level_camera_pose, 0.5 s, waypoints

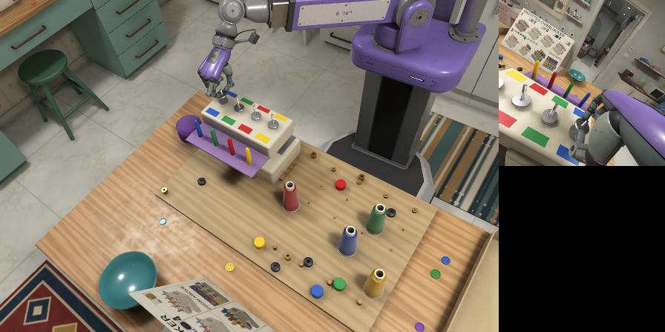R -171 812 830, 6 98 -17, -65 -9 -76, 3, tips 17 30 104, 18 65 105, 7 32 70, -8 28 64, -16 31 56. Base. Camera 1037, -9 81 58, 99 11 0
R457703458506598483435491424003t500500500i500500500m500500500r500500500l500500500 B500500500

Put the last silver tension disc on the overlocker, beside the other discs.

R457708458505598484436491424001r500500498l501500501
